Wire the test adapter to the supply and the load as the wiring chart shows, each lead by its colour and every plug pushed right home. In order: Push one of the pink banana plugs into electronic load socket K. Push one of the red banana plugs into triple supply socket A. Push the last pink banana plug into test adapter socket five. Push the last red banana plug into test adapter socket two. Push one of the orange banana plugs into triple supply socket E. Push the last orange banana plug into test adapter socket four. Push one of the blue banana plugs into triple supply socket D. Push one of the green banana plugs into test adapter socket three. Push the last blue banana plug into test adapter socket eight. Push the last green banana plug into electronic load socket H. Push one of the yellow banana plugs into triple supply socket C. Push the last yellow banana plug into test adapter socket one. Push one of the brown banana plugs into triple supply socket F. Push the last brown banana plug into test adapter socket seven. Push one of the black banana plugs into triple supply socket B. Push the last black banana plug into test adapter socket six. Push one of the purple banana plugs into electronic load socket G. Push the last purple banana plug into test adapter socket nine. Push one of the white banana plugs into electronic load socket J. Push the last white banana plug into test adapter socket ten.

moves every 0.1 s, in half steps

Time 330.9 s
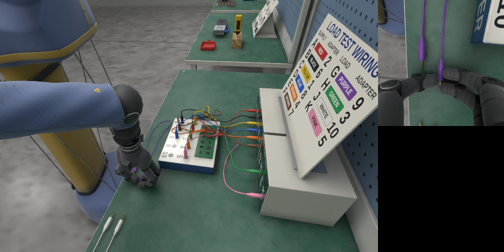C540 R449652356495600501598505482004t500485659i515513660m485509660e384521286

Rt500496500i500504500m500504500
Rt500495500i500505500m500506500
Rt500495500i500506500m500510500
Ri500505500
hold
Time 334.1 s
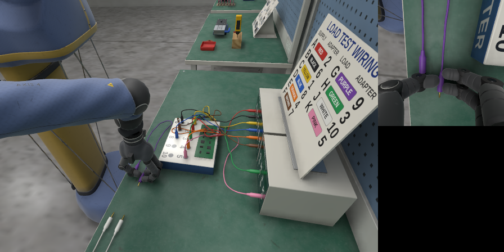C540 R449653362496600495598503483004t500486658i515511659m485513660e391527288

Rt500507496i500495497m500494497
Rt500505497i500496498m500496498
Rt500503499i500498499m500497499
hold
hold
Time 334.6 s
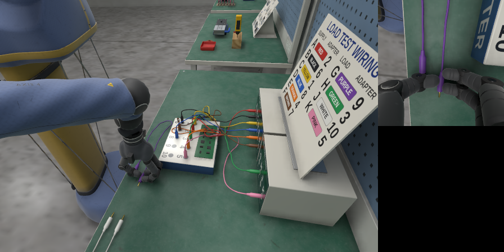C540 R449653362496600495598503483004t500486658i515511660m485513660e391527288

hold
R499472494500498500500
R503444485500496500500
R525430471501486502500
R550430459500474504500
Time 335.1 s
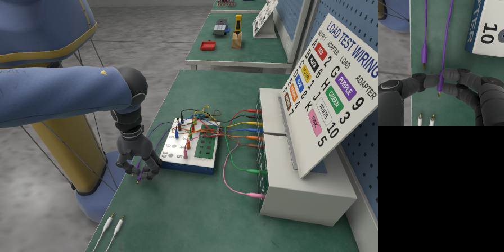C540 R452644358496600496599504488004t500486659i515511659m485513660e389522287

R582436450499460505500t500504498i500497499
R599448451500454507500m500496498
R585462467499462505500t500505497i500496498m500495498e547502512
R559474482498472504500e542490508
R546478492497476502500e544482509
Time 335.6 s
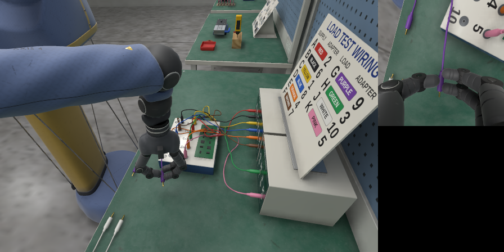C540 R473632347493600494597508522004t500486659i515511660m485513660e399519288

R543478491497478502500t500507496i500495497m500494497e544476509
R545478490499478503500e543476510
R549480497499476503500e547478512
R554480501497474502500t500508495i500494497m500493496e556474516
R558480503497472502500e559470518
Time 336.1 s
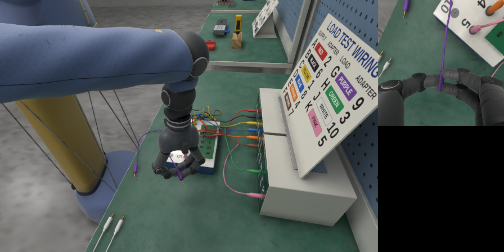C540 R486628345492599491590511543003t500486659i515511660m485513660e412512292

R556478504498472504500e555474519
R564476507498466504500t500510494i500493496m500492496e566470526
R582472513496458505500e581466536
R595468521493452504500e592466546
R602468540493444504500t500511494i500492496m500490496e601464557
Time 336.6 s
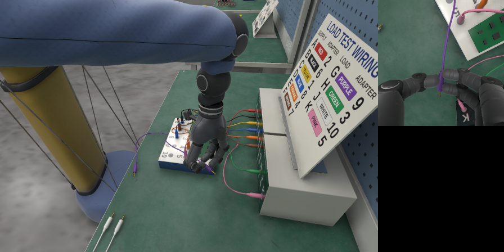C540 R507622347492599485568516571003t500486659i515511660m485513660e433503300

R600470560493438504500e608466569
R584480581490440503500t500512493i500491495m500489495e607452576
R564494590492448502500e607430584
R544524576494460501500e586450575
R528556551496472500500
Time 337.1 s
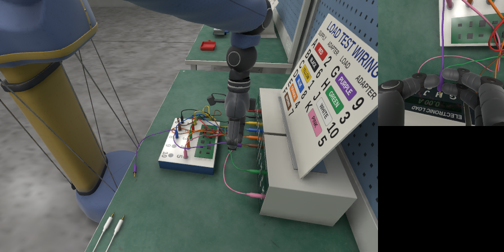C540 R529621366497597476525524594003t500486659i515511660m485513661e460489321

R511580526499486498500e530538531
R501586509e516550519
R498576501e511546515
R495558503
R495530503
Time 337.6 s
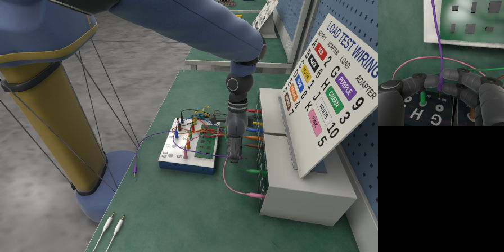C540 R531641369498597476519524595003t500486659i515511660m485513661e466499328

R497508502
hold
hold
hold
hold
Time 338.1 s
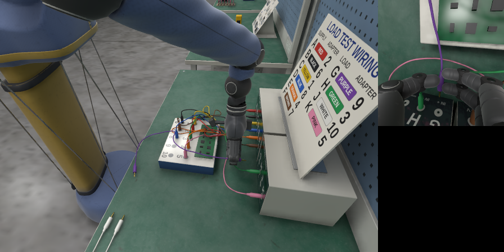C540 R530643369499597476519524595003t500486659i515511660m485513661e466500327

R520492498500498500500
R541490495
R545492494
R536496495
R525498495497500499500
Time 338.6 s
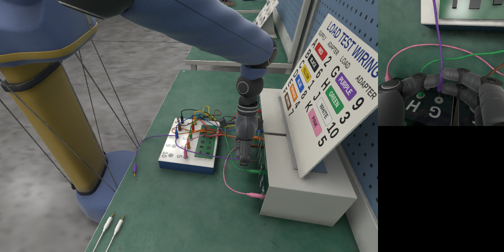C540 R539642368499597476518524595003t500486659i515511660m485513661e469500331

R515498498
R505498501
hold
R498496501
hold
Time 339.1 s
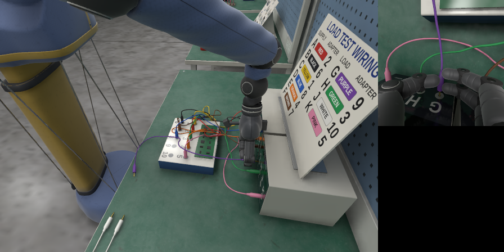C540 R542642367499597475518525595003t500486659i515511660m485513661e470501332

hold
R501498502
R505498501
R507496500
R509496499
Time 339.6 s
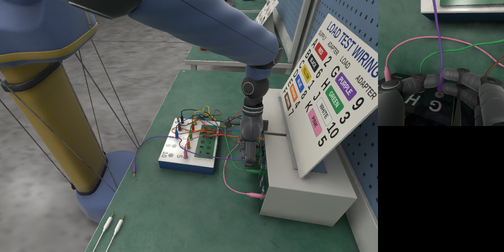C540 R543642367499597475518525595003t500486659i515511660m485513661e471501333

R512496500
R512496500
R512496500
R513496499
R517496497
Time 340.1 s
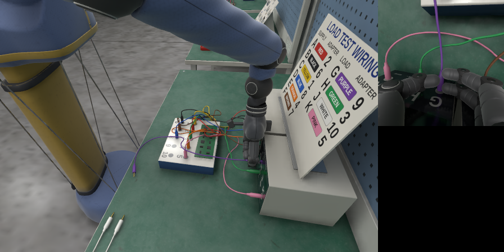C540 R545642366499597475518525595003t500486659i515511660m485513661e472501334

R515496498
R516494500e509500511
R498496501e500504500
hold
hold
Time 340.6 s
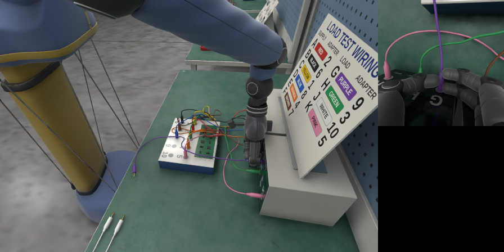C540 R545643366499597475518525595003t500486659i515511660m485513661e472501334

R499496503
hold
hold
R497496502
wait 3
Rt500509495i500493497m500492496
Rt500503499i500498499m500498499
Rt500499500i500501500m500501500
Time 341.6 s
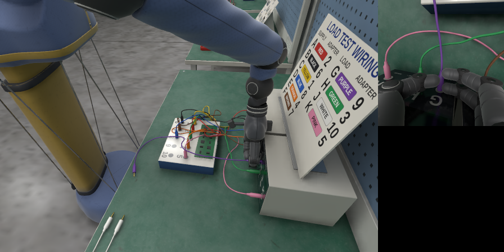C540 R545642366499597475518525595003t500486659i515511660m485513661e471501334

Rt500497500i500503500m500502500
Rt500496500i500504500m500504500
Rt500495500i500505500m500505500
Rt500496500i500505500
Ri500504500
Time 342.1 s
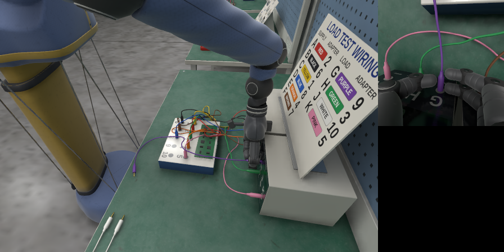C540 R545643366499597475518525595015t500480659i515517660m485518661e471501334

Rt500499499m500501499
hold
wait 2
R499472503t500498500i500502500m500502500
R499444503
R490418503
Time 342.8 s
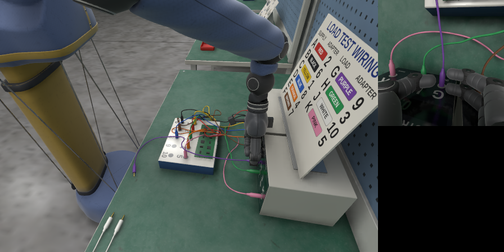C540 R545637366499597475518525595019t500479658i515520660m485520660e470498332

R478402506501502502500
R462390506501506502500e475446469
R446388506503512501500
R424404501505526501500
R402428495505540501500e446468448
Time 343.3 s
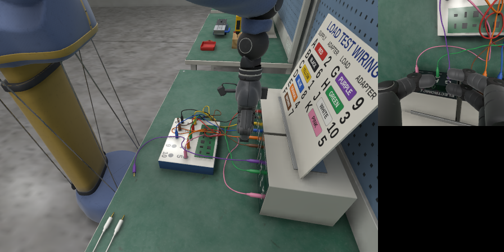C540 R534610367498598478528522594020t500478658i515520660m485521660e460485321

R386462491505548501500e443454450
R379486492507550500500e443434457
R372500491507550500500e431456450
R372496491509548499500e415486438
R369500491509548499500e401514430
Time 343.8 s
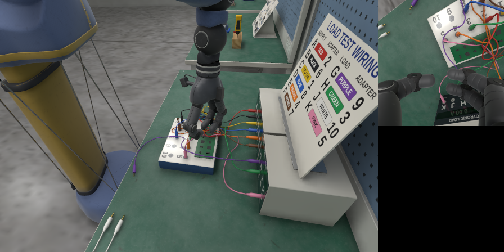C540 R501606364493599486566515573020t500478658i515520660m485521660e441474306

R371498490508550498500e392524431
R377498491506548499500e395526439
R385498493506544499500e394534446
R383504494505544497500
R378512493504548495500
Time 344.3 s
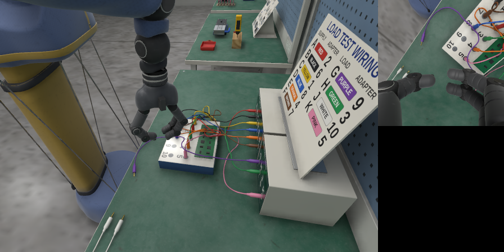C540 R469606362493600495592508539020t500478658i515520660m485521660e411481290

R382532493504552495500
R394558493503554494500
R416576496503550494500
R436586498501544495500
R455574498501534495500
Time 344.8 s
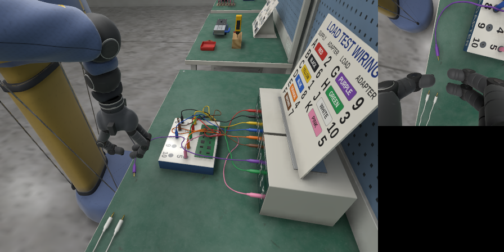C540 R444623360498600500600502493020t500478658i515520660m485521660e387492283

R469552499501524495500
R482526501501514497500
R492508502
hold
hold
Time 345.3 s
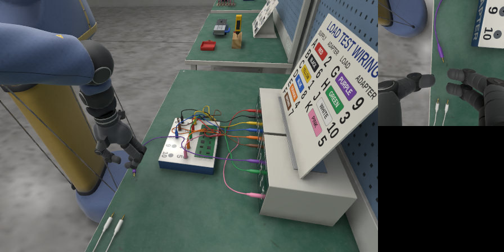C540 R439630360500600500598500481020t500478658i515520660m485521660e384495282

R498512517497486499500e515512503
R500532535497472499500e547522512
R501552553495462499500e578530519
R502562559493456500500e599534526
R499566547495464499500e582534529
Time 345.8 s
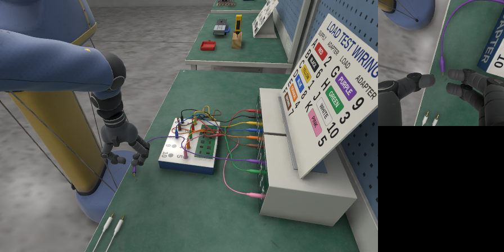C540 R440641369500600496600500508020t500478658i515520660m485521660e402501287

R498564529497478499500e548534518
R495546512499490498500e514528508
R496530505e496522500
R498512501
R498502501
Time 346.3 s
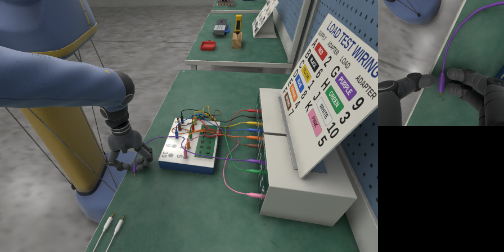C540 R439653372501600495598500518020t500478658i515520660m485521660e410508290

hold
hold
Rt500505500i500496500m500496500
Rt500506500i500495500m500495500
Ri500495500m500495500
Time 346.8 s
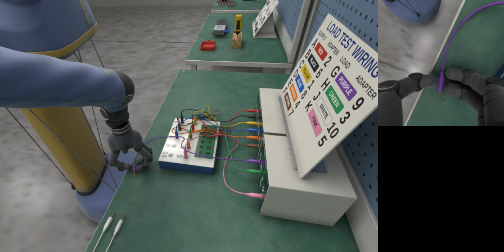C540 R440653372501600495598500518013t500482658i515518660m485518660e410508290

Rt500503500i500495500m500495500
Rt500503500i500495500m500495500
Rt500503500i500495500m500495500
Rt500498500i500495500m500500499
Rt500501499i500498499m500498499
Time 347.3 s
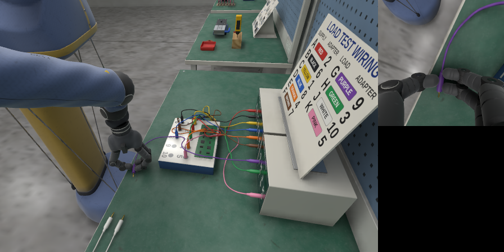C540 R440653372501600495598500518005t500484659i515511661m485513660e410508290

Rt500503498i500497498m500497498
hold
Rm500497499
hold
hold
R500472496
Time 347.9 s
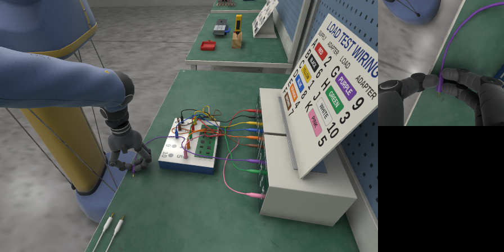C540 R440653372501600495598500518004t500485658i515511660m485512660e410508290

R503446485
R509424467
R518412448
R528410428
R536416412
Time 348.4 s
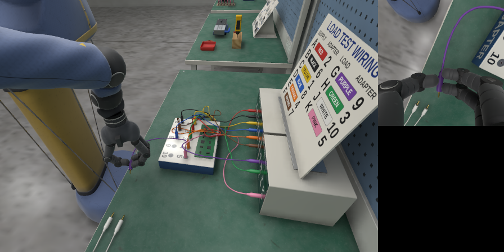C540 R444634361502600495598499518004t500485658i515510660m485512660e391498284

R541420404
R543420403
R543420403498502501500
R544420405t500504498m500497499
R548418405499502503500
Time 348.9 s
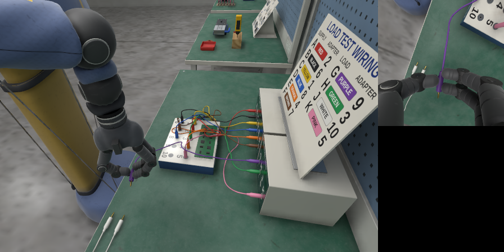C540 R456613334502600496598499517004t500485658i515510660m485512660e371493280

R552420407501502502500t500505497i500497498m500496498
R556420409
R555426417500504500500
R537450448t500506497i500495498m500495498
R514478480
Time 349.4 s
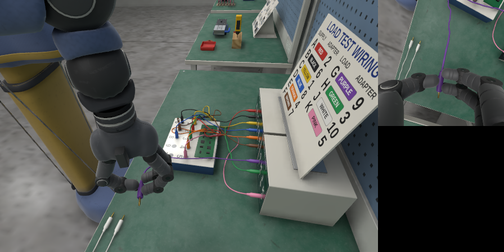C540 R469595312501600498599500515004t500485658i515510660m485512660e369491280

R504490495t500507496i500495497m500494497
R502492496
R502492496t500508495i500494496m500492496
R502492496
R503492498t500509495i500493496
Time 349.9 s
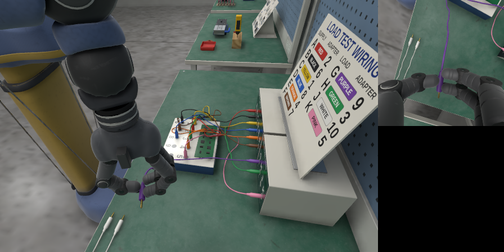C540 R471593310501600497599500515003t500485659i515510660m485512660e370491280

R505492497
R504490495500502500500t500510495i500492496m500491496e502496499
R502490496e500494500
R502490496t500511494i500491495m500490495e500496500
R502492496e500500500
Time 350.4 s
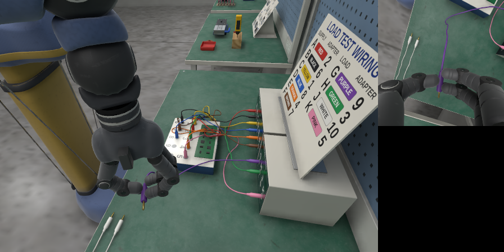C540 R472591308501600497599500514003t500485659i515510660m485512660e371490280

R502492496t500512492m500489494e500500500
R502492496e502500499
R502490496501500502500e502500499
R502490496e500500500
R502490496e500498500
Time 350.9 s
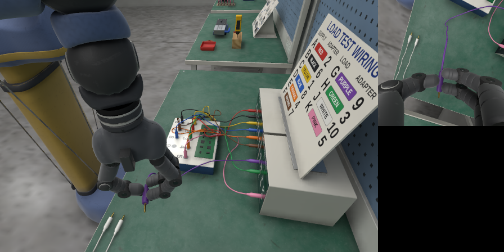C540 R474590307500600498599500514003t500485659i515510660m485512660e371490280

R502492496e500498500
R502490496500502500500e500498500
R502490496
R502492496
R502492496
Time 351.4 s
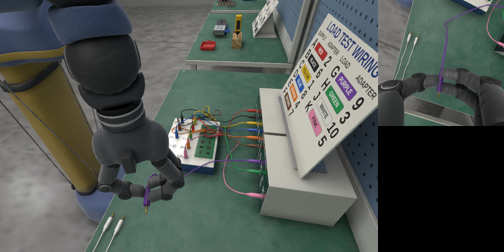C540 R475589305500600498599500513003t500485659i515510660m485512660e372489281

R502490496
R502490496
R503490498
R501492497
R502492496
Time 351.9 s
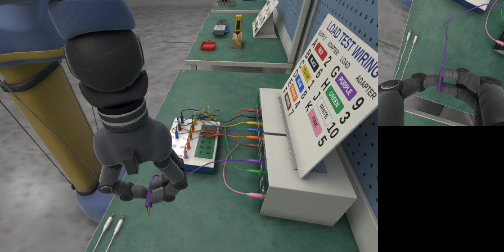C540 R476587303500600498599500513003t500485659i515510660m485512660e373487281

R502492496
R517476481502502499500
R543448447504504500500e530454508
R562436436507508500500e550432510
R573436439510514501500e564430514
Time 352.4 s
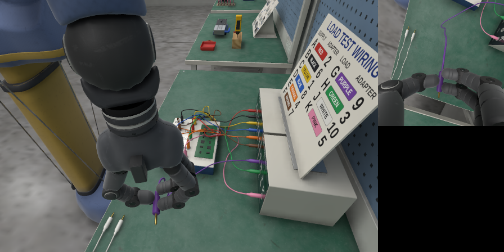C540 R483582297500600501599500511003t500485659i515510660m485512660e377482281

R573452462514520501500e564448514
R552494509516520500500e547482509
R531524537516522500500e531502505
R533534557520528498500
R542550580526536494500
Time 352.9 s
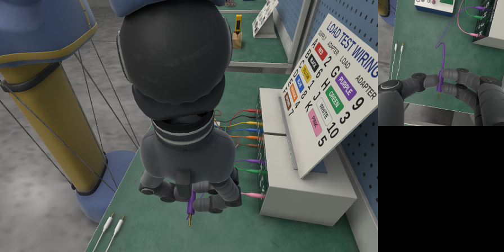C540 R498581298501599517599501490003t500485659i515510660m485512660e390475284

R546564594532540491500
R546568598535542489500
R541564599535542484500e480538493
R536560602535544480500
R529554608535548477500
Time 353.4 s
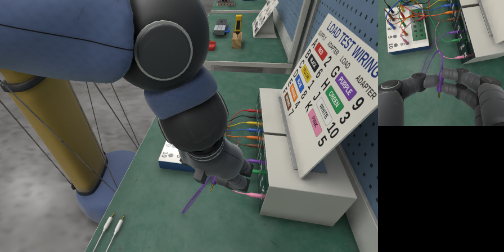C540 R511599324521589540588501453003t500485659i515510660m485512660e389482283

R519546612537552472500
R507532612535552465500
R495520607533552465500
R490512598528548465500
R487510589524542465500
